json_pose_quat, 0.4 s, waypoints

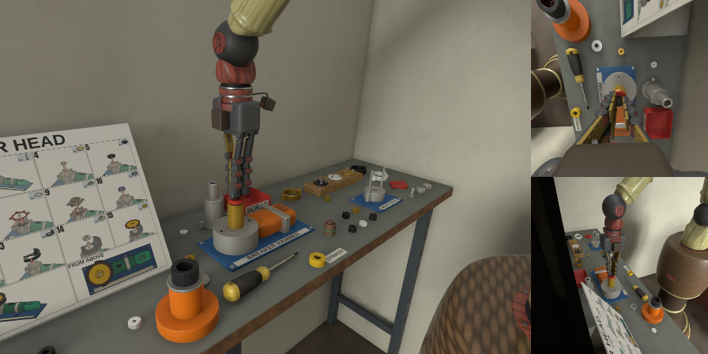R 596 -111 143, 0 0 -100, 96 -27 0, 11. Camera 212 401 411, 49 -80 -36, -85 -53 3
{"arm": {"position": [0.596, -0.111, 0.143], "rotation": [0.000, -0.796, -0.605, 0.001], "gripper": 0.011}}

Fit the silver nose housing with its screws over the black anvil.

{"arm": {"position": [0.596, -0.111, 0.147], "rotation": [0.001, -0.796, -0.605, 0.000], "gripper": 0.032}}
